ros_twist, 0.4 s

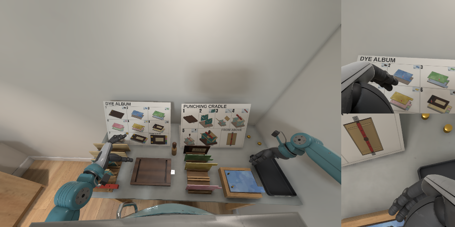R 319 -442 114, -31 76 -57, 45 -42 -79, 18, tips 15 30 124, 23 63 126, 6 63 125. L 360 191 230, 49 -60 -63, -87 -39 -30, 96, tips 15 12 123, 21 -106 124, 4 -106 125. Base. Camera 101 -2 715, 70 -2 -72, -3 -100 0

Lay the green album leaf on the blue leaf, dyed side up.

right_twist: {linear: {x: 0.073, y: 0.085, z: 0.016}, angular: {x: 0.22, y: -1.00, z: 0.30}}
right_gripper: {position: 0.018}
right_thumb: {thumb_x: 0.000, thumb_y: 0.000, thumb_z: 0.000}
right_index: {index_x: 0.000, index_y: 0.000, index_z: 0.000}
right_middle: {middle_x: 0.000, middle_y: 0.000, middle_z: 0.000}
left_twist: {linear: {x: 0.000, y: 0.000, z: 0.000}, angular: {x: 0.00, y: 0.00, z: 0.00}}
left_gripper: {position: 0.096}
left_thumb: {thumb_x: 0.000, thumb_y: 0.000, thumb_z: 0.000}
left_index: {index_x: 0.000, index_y: 0.000, index_z: 0.000}
left_middle: {middle_x: 0.000, middle_y: 0.000, middle_z: 0.000}
cmd_vel: {linear: {x: 0.000, y: 0.000}, angular: {z: 0.000}}
